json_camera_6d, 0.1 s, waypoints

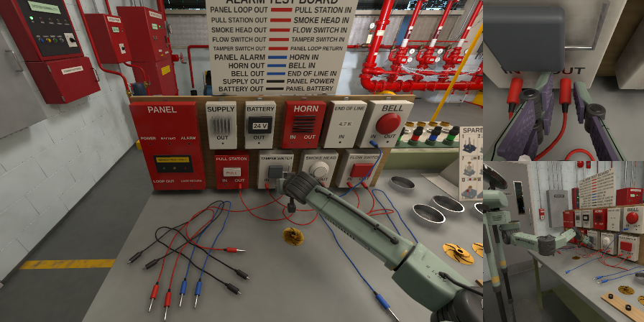R 161 96 783, -2 10 100, 100 -1 2, 23. Base. Camera 568, 0 -85 -53
{"arm": {"position": [0.161, 0.096, 0.783], "rotation": [-0.016, -0.995, 0.095, 1.000, -0.013, 0.023], "gripper": 0.023}, "base": [0.000, 0.000, 0.000]}

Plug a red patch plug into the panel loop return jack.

{"arm": {"position": [0.161, 0.097, 0.776], "rotation": [-0.017, -0.994, 0.106, 1.000, -0.015, 0.022], "gripper": 0.025}, "base": [-0.001, 0.000, -0.001]}
